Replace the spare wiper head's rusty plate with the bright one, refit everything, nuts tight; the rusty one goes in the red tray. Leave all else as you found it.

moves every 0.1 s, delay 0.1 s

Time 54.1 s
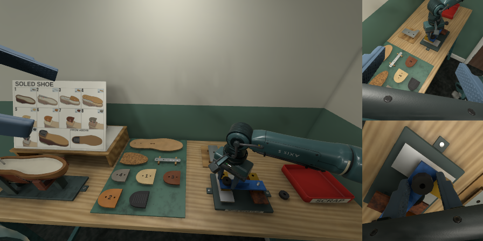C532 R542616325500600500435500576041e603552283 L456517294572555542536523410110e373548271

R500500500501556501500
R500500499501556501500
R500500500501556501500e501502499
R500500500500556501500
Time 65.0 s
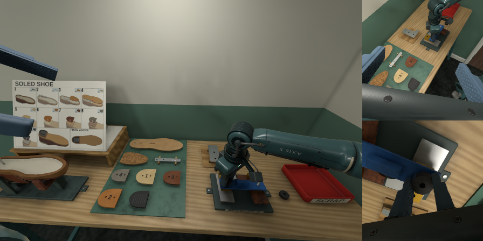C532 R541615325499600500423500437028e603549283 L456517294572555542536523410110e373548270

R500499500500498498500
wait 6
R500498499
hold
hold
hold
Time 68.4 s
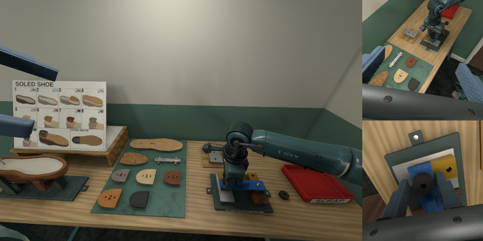C532 R541615325501600500521499598041e603555283 L456517294572555543536523410110e373548271

R500500500501555501500
R500500500501555501500
R500500500501555501500
R500500500501556501500
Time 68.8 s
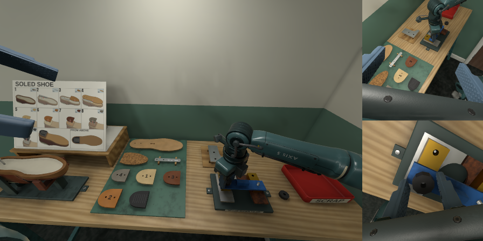C532 R541615325501600501586499551041e603557283 L456517294572555542536523410110e373548271

R500500500501556501500
R500500500501555501500
R500500500501555501500
R500500500501556501500e500504499
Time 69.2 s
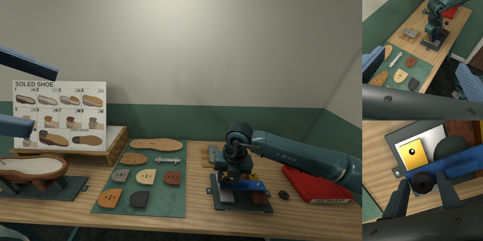C532 R542615325501600501596499472041e603560282 L456517294572555542536523410110e373548271

R500500500501556501500
R500500500501556501500
R500500500501555501500
R500500499501556501500
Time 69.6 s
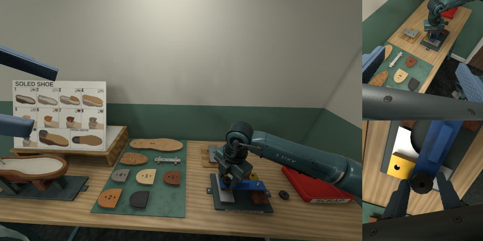C532 R542615325501600501544500410041e602562282 L456517294572555542536523410110e373548271

R500500500501548501460
R500500500500510500460
R500500500499469500464
R499500499499448499500
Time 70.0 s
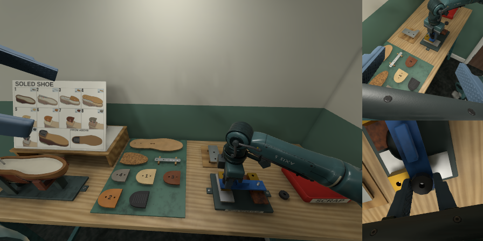C532 R542615325501600501490501401030e602565281 L456517294572555542536523410110e373548270

R499500499499444499500
R499500499499444499500
R499500499499443498500
R499500499498443498500
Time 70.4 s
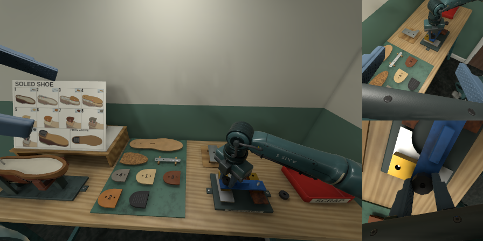C532 R542615326500600501563501422028e602562281 L456517294572555543536523410110e373548271

R500500499498443498500
R500500499498444498500
R500500499499444497500
R500500499499444497500
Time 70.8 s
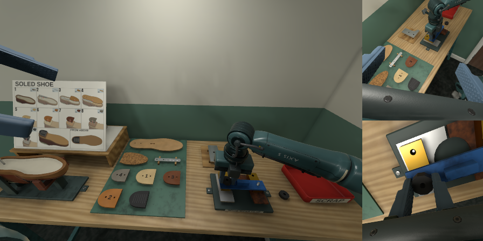C532 R542615326499600501600501494028e603559282 L456517294572555542536523410110e373548271

R500500499499444497500
R500500499499445497500
R500500499499445497500
R500499499500444497500
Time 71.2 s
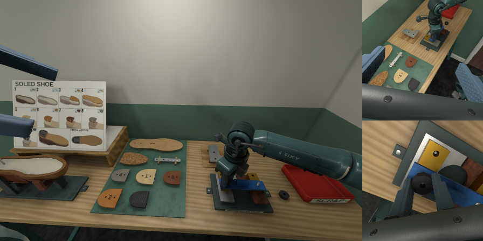C532 R541615325499600501572500569028e603557282 L456517294572555542536523410110e373548270

R500499499500444497500
R500499499500444497500
R500499499500444497500
R500499499500444497500
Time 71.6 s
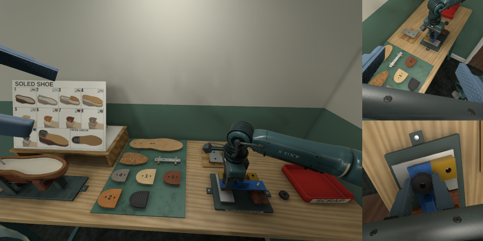C532 R541615325500600500498500600028e603555283 L456517294572555542536523410110e373548270

R500499499500444498500
R500499499499444498500
R500499499499445498500
R500499500499445498500
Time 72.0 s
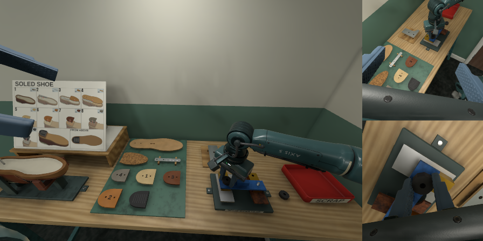C532 R541615325500600501425500567028e603553283 L456517294572555542536523410110e373548270

R500499500499444497500
R500499500499444497500
R500499500499444497500
R500499500499444497500
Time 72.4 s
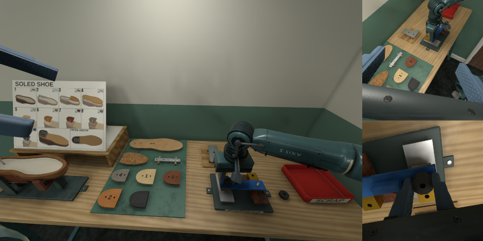C532 R541615325499600501400500491028e604551283 L456517294572555543536523410110e373548271

R500499500500447497500
R500499500500467497500
hold
hold
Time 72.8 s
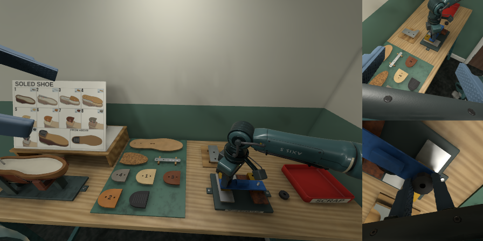C532 R542614325499600500429500430028e603550283 L456517294572555542536523410110e373548270

hold
R500499500501523499513e498495502
R500499500501545499500
R500500500501554500500
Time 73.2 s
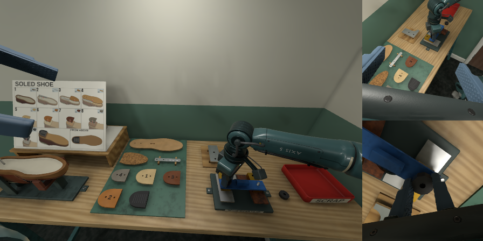C532 R542614325500600500421500438030e603549283 L456517294572555542536523410110e373548270

R500501500501556500500
R500501500501556501500
R500500500501556501500
R500500499501556501500
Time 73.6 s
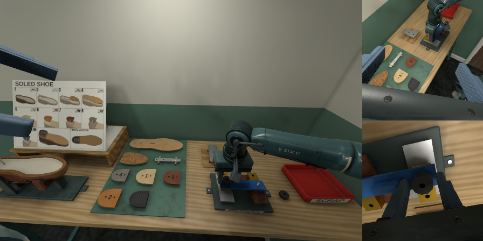C532 R541614325501600500401501514041e603550284 L456517294572555542536523410110e373548270

R500500500501555501500
R500500500501556501500
R500500500501556501500
R500500500501556501500
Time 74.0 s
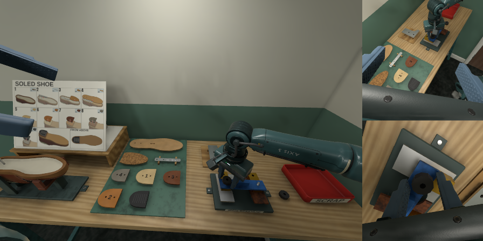C532 R541614325501600500443500582041e603552283 L456517294572555543536523410110e373548270

R500500500501556501500
R500500500501556501500
R500500500501555501500
R500500500502555501500
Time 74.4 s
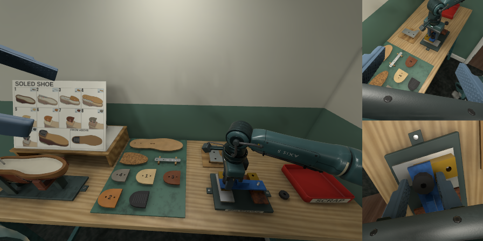C532 R541614325501600500522500597041e603555283 L456517294572555543536523410110e373548270

R500500500502555501500
R500501500501556501500e501501499
R500500500501556501500
R500500500501556501500
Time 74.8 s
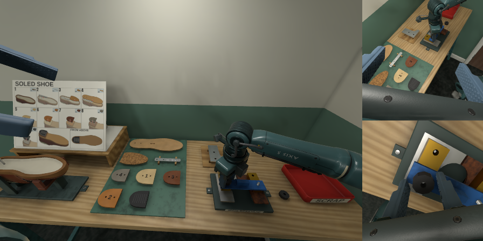C532 R542614325501600501586499551041e603556283 L456517294572555542536523410110e373548270

R500500500501555501500
R500500500501556501500
R500500500501556501500
R500500500501556501500
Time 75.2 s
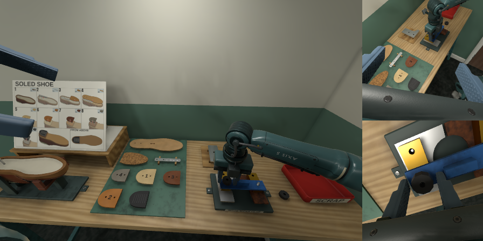C532 R542614325501600501596499471041e603559282 L456517294572555543536523410110e373548271

R500500500501555501500
R499501500501556501500
R500500500501556501500
R500500499501555501500
